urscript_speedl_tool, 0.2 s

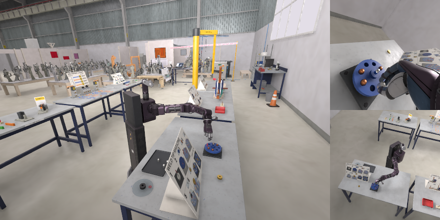R 322 644 1057, -1 100 0, -9 0 -100, 8, tips 12 28 104, 21 48 105, 5 49 105, -9 36 47, -18 35 43. Base. Camera 743, -1 35 94, 100 4 0

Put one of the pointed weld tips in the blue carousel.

speedl(in_tool([0.013, -0.002, 0.062, 0.00, 0.00, 0.00]), a=5)
rq_move(255)
set_thumb([0.000, 0.000, 0.000])
set_index([0.000, 0.000, 0.000])
set_middle([0.000, 0.000, 0.000])
set_ring([0.000, 0.000, 0.000])
set_little([0.000, 0.000, 0.000])
set_base([0.000, 0.000, 0.00])
